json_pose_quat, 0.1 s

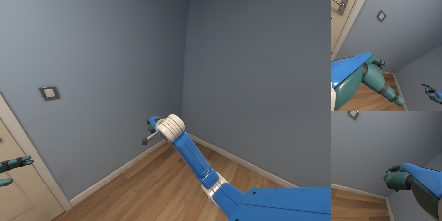R 582 -179 316, 42 -1 -91, 90 -9 42, 0, tips 32 78 95, 28 110 122, 6 40 64. L 510 251 367, 18 -98 -13, -95 -20 24, 96, tips 15 12 123, 21 -106 124, 4 -106 125. Base. Camera 137 -37 649, 83 -39 -41, -42 -91 0
{"right": {"position": [0.582, -0.179, 0.316], "rotation": [0.149, 0.722, 0.658, 0.155], "gripper": 0.000, "thumb": [0.032, 0.078, 0.095], "index": [0.028, 0.110, 0.122], "middle": [0.006, 0.040, 0.064]}, "left": {"position": [0.510, 0.251, 0.367], "rotation": [0.481, 0.633, -0.409, 0.449], "gripper": 0.096, "thumb": [0.015, 0.012, 0.123], "index": [0.021, -0.106, 0.124], "middle": [0.004, -0.106, 0.125]}, "base": [0.000, 0.000, 0.000]}

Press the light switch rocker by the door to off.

{"right": {"rotation": [0.149, 0.722, 0.658, 0.156], "thumb": [0.033, 0.078, 0.094]}, "left": {"rotation": [0.480, 0.633, -0.409, 0.449]}, "base": [0.000, 0.004, 0.046]}
